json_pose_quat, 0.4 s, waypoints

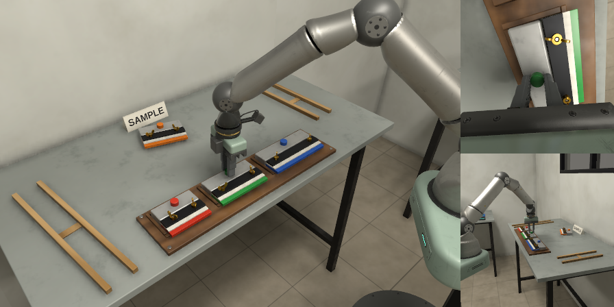R 632 -33 55, 0 0 -100, -64 77 0, 21. Camera 481 813 768, 13 -78 -61, -99 -17 0
{"arm": {"position": [0.632, -0.033, 0.055], "rotation": [0.001, -0.342, 0.940, 0.000], "gripper": 0.021}}

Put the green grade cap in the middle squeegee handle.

{"arm": {"position": [0.632, -0.033, 0.052], "gripper": 0.032}}
